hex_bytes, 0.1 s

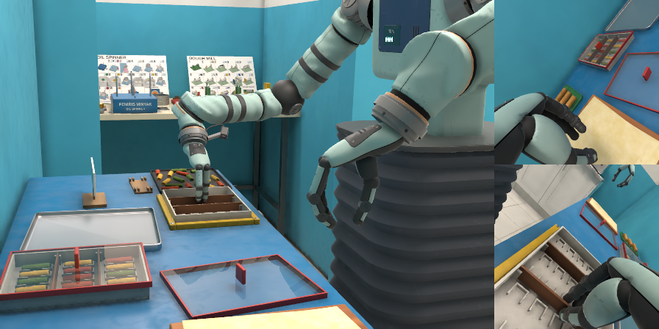R -91 339 1208, 2 100 -5, 17 -5 -98, 6, tips 12 29 105, 18 46 107, 4 49 105. L 118 203 646, 0 100 0, 100 0 9, 22, tips 13 -22 105, 17 -56 106, 3 -57 105. Base. Camera 1166, 0 22 98, 100 -2 0

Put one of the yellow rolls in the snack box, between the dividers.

804811774800800800D3180280D800800800800800800800800800800800800800B99800800800800800800800800800800800800
